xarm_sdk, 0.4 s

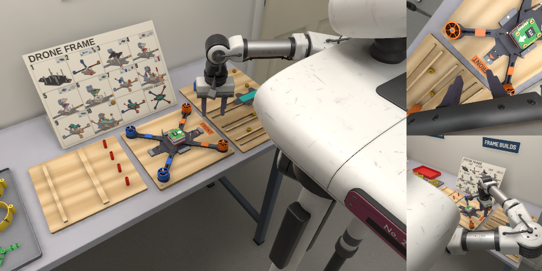R 617 -19 89, 0 1 -100, 48 88 1, 48. Base. Camera -49 486 800, 58 -41 -70, -56 -83 2
arm.set_servo_cartesian([616.5, -19.2, 89.1, 179.6, 0.0, 151.2])
arm.set_gripper_position(372)
base.move(0.0, 0.0, 0.0)

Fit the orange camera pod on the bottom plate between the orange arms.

arm.set_servo_cartesian([606.4, -146.6, 87.1, 179.9, 0.0, 122.8])
arm.set_gripper_position(286)
